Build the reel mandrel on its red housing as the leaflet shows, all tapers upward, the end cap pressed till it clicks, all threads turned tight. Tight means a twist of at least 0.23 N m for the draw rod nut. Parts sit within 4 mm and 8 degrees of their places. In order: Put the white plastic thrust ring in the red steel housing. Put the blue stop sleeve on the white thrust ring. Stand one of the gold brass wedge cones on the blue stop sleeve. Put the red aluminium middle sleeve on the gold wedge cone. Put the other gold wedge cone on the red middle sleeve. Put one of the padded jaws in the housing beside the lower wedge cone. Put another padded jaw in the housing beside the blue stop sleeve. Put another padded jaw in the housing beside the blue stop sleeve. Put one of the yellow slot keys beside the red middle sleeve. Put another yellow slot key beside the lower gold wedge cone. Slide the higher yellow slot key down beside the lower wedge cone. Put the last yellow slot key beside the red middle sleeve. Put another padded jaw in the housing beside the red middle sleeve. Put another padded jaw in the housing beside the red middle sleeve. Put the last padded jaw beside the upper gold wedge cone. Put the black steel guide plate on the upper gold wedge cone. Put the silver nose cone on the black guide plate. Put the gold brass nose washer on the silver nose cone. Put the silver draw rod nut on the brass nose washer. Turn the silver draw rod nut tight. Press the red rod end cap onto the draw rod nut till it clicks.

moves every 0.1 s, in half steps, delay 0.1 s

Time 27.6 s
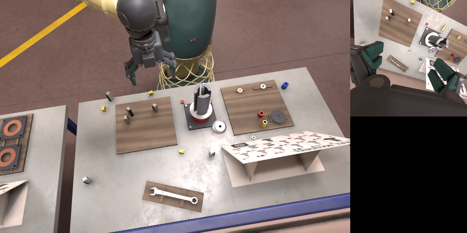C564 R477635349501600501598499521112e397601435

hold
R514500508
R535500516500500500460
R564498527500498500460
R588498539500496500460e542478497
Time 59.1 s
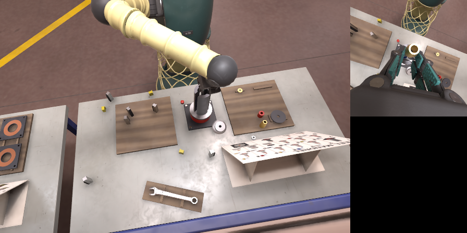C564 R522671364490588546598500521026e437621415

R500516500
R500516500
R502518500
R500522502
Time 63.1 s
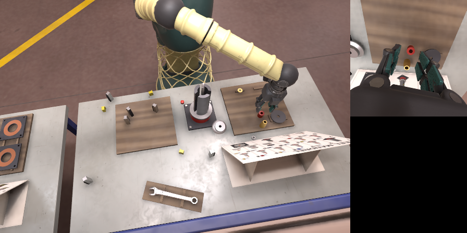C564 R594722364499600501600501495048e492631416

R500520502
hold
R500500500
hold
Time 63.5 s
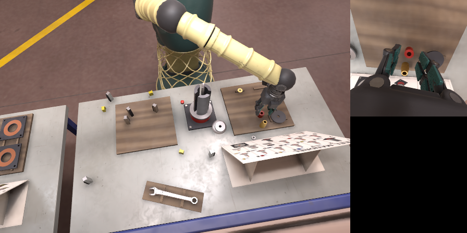C564 R595728364500600500600500494048e493633415

R500502500
R500518500
R502534502
R502538502
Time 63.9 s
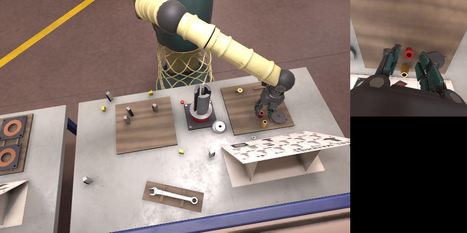C564 R595731364500600500600500494048e493634414

R500532500
R500518500
hold
hold
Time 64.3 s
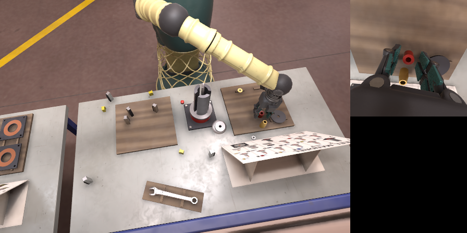C564 R596736364500600500600500494048e494637413

R500498500500500500473
hold
hold
hold
hold
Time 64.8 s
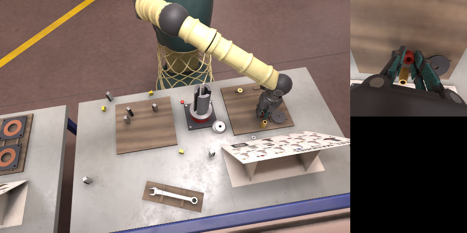C564 R596736364500600500600500494024e494637413

R500500500500500500496
hold
hold
R498478500
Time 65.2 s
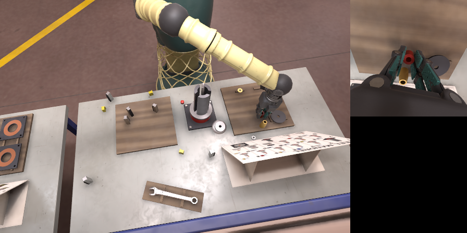C564 R596736364500600500600500494024e494637413

R494454501e485480505
R480428503e469466507
R462418503e458452513
R444414504e442446514
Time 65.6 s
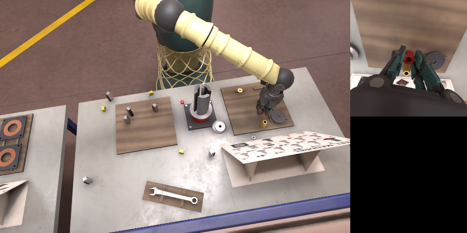C564 R593725365500600500600500494024e491632415

R432418504e431446514
R424424505e425448515
R421426504e426452517
R423424503e426456519
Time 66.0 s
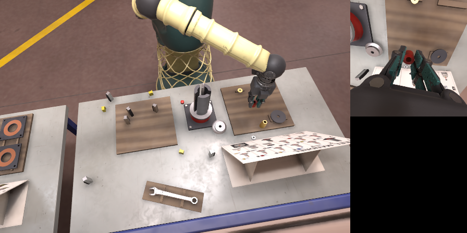C564 R577708366501600499600499494024e476620418

R424424505e428460521
R424426505e429462525
R424426505e431464524
R423424503e431466526
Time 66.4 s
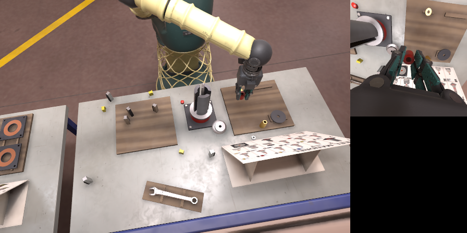C564 R561691367501600499600499495024e460611423

R424426505e432470528
R422426506e434474530
R422426506e434476530
R419432504e436480527
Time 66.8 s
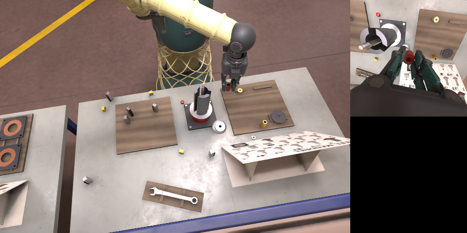C564 R544675368501600500600499495024e444604430

R419444504e436484527
R423466503e437490523
R432486504e444496516
R450502503e459502509
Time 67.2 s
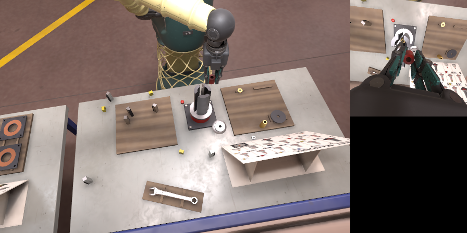C564 R526665369501600500600499495024e429600436

R472512501
R490508500
hold
hold
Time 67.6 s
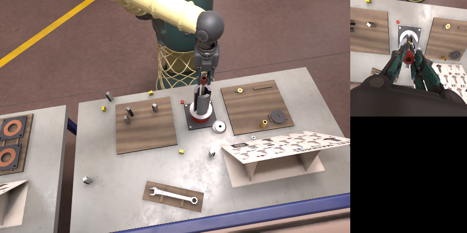C564 R521666369500600500600500495024e423600437

hold
R500508502
R500516502
R500520500
R500520500
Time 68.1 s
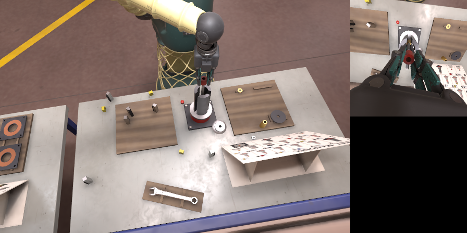C564 R521668369500600500600500495024e422601437

R502524502
R502528502
R500532500502500500500e496512487
R500534500e493514485
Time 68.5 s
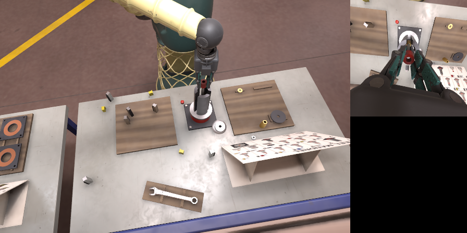C564 R521673369500600500600500495024e422601436

R500534500e496512490
R500532502e499508492
R500528502e499508492
R500526500
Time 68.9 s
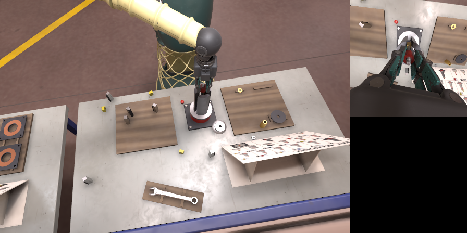C564 R521681369500600501600500495024e422604434

R500516500
hold
hold
hold
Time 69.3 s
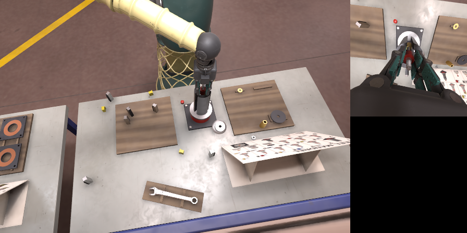C564 R521685369500600501600500494024e422605433

R500500500500500500516
hold
hold
hold
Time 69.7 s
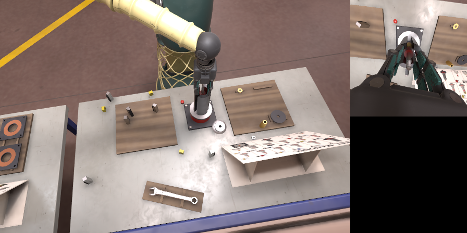C564 R521684369501600501600500494040e422605433

R502496502
R502480502
R500458500
R502440500e502486514
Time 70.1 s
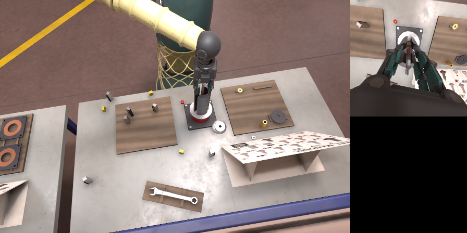C564 R521683369501600501600500494040e422604433

R508434499500500500510e508488511
R526448496e525490504
R545470490500502500500e544494494
R570498484500506500500e566500482
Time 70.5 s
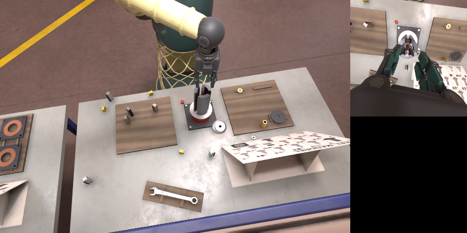C564 R523670369501600501600499495050e424602436

R586520479500512500500e583506475
R590542478498516500500e587514473
R586556479498518500500e583520473
R582562480498520500500e583522473
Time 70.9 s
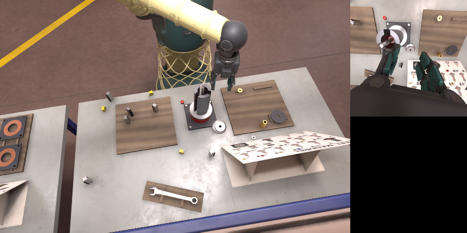C564 R540673365500600501599500487050e441603431

R582562480498520500500e583524475
R584562479498520498500e583528477
R584562479498522498500e584534479
R582562480500520498500e584538479
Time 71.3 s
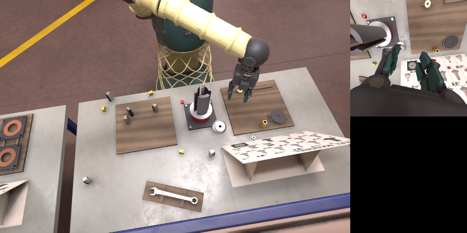C564 R558687360500600501596501472050e460609425

R582562480500520498500e584542481
R584562481498520498500e584546483
R584562481498520498500e585550485
R582562480498520500500e585556487
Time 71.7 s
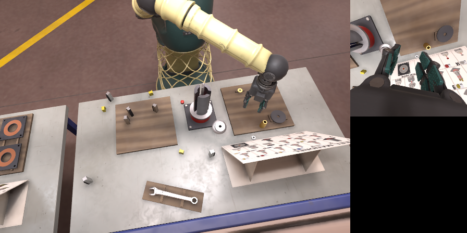C564 R577700355500600501590501457050e479618420

R576566481498516500500
R558570486498510498500
R539568491498506498500
R517556495498504498500
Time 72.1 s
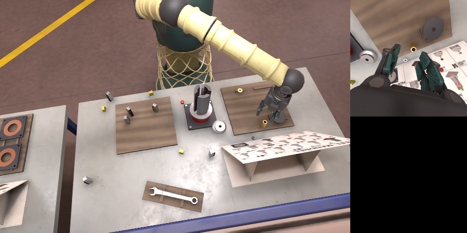C564 R593714351499600501585501447050e496631418

R508542497
R500522500
hold
R498498500
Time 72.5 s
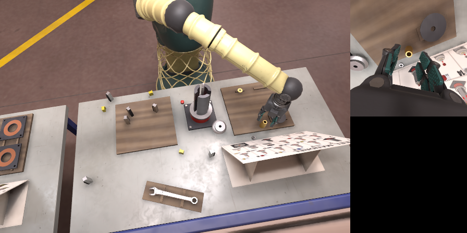C564 R595724350500600500584500445050e500635417

hold
hold
hold
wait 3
R500512500e497510492
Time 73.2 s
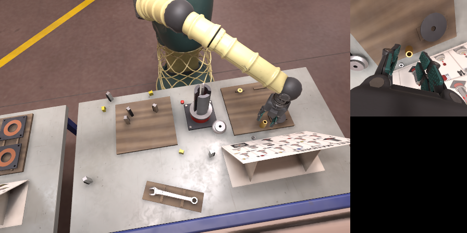C564 R595724350500600500584500445050e500635417

R502526500
R502534500
R500532500
R500530502
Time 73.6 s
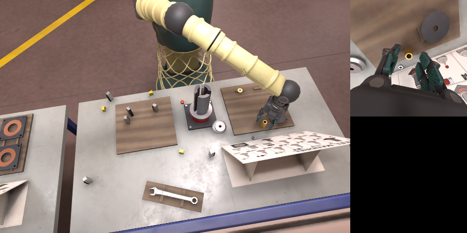C564 R595729350500600500584500445050e500638415

R500530500
R500528500
R500524500
R500514500
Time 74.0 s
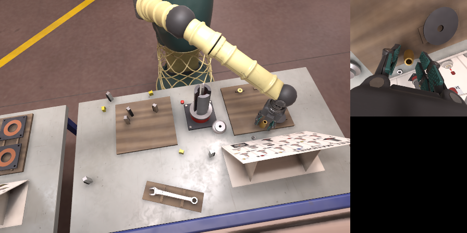C564 R595735350500600500584500445050e501640414

hold
hold
R498500502500500500471
hold
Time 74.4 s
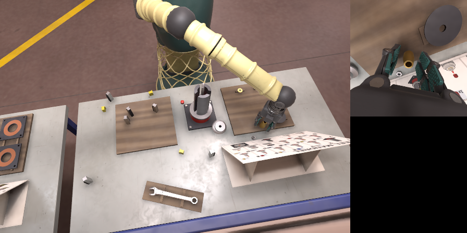C564 R595737350500600500584500445050e501641414

hold
R500498500
hold
hold
R498476500500500500496
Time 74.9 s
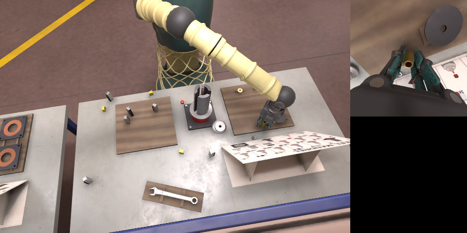C564 R595737350500600500584500445024e501641414

R494452501e487480504
R481428505e471462507
R463414510e458444513
R444412514e442434518
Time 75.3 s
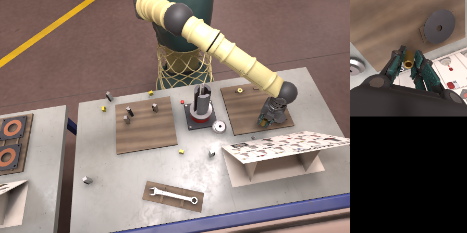C564 R593728351500600500584500445024e498636415

R430418518e430432518
R424424519e426434519
R424426519e427440521
R424426519e427444523
